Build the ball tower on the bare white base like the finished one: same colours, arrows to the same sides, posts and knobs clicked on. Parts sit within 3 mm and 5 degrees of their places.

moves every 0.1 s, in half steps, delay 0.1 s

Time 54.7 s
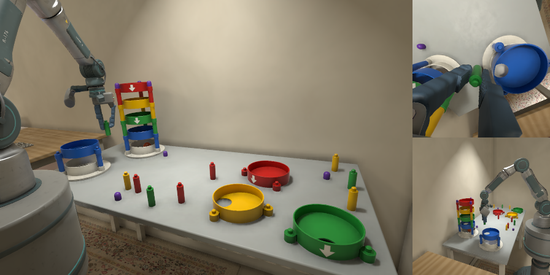C517 R379555496501600500403501475020e376432421

R381498535501502502500
R389504531501502502500
R409512524
R438520518
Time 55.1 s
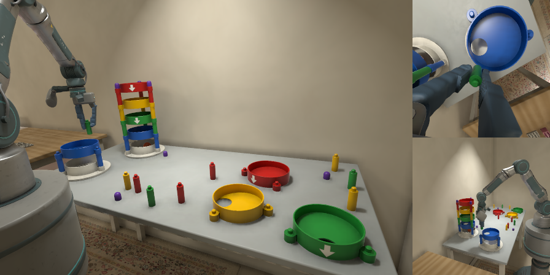C517 R355555503501600500403501477020e366435425

R467522510
hold
hold
hold
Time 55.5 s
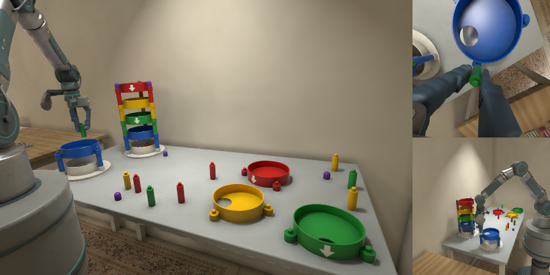C517 R349558505500600500403500477020e362438429

R500500498500502500500
hold
hold
R503502497
